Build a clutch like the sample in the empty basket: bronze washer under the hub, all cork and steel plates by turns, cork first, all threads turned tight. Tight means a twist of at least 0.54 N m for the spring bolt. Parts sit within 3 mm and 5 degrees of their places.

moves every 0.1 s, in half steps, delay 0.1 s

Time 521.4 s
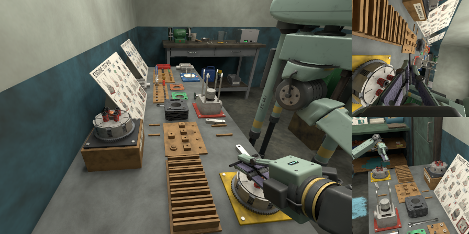C531 R541573321470542586481409537004e634583304

R506498489499472498500
R508500491497472497500
R509502492497474497500
R508504493499480498500
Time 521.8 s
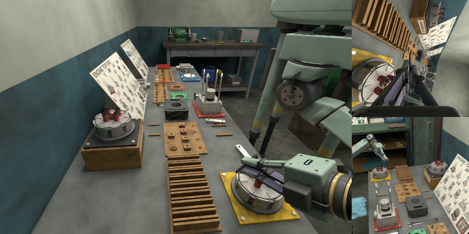C531 R542573319453544576471410534004e645584309

R503510495499486498500
R502508499
hold
R500500500
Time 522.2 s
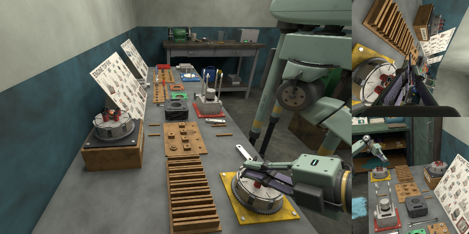C531 R543574318445545570467411531004e650585312

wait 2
R502504499496500498500
R502506499495500497500
R502508499495500497500
R500510500
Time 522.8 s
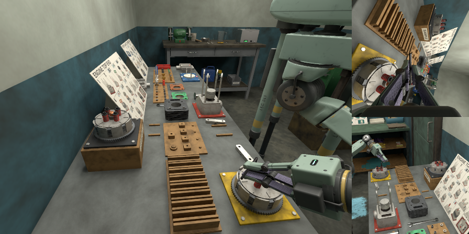C531 R543575318446547569466412533004e650584312

R500510500499500498500
R500510500
R500506500
hold
